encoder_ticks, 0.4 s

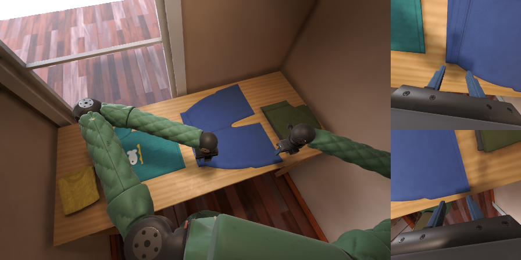R joints 91 66 -99 135 -95 84 -132, 543 -273 128, 0 0 -100, 36 -93 -1, 48. L joints 92 47 -105 143 79 -81 116, 456 122 102, 0 1 -100, 34 -94 -1, 49. Torso joints 648. Base. Camera 138 126 1001, 47 7 -88, 15 -99 0
3088,2801,918,3582,962,2999,541,48,3096,2585,849,3672,2952,1129,3367,49,648,0,0,2048

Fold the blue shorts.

3045,2818,870,3573,887,2949,515,48,3050,2567,824,3657,2887,1146,3367,46,648,0,0,2048
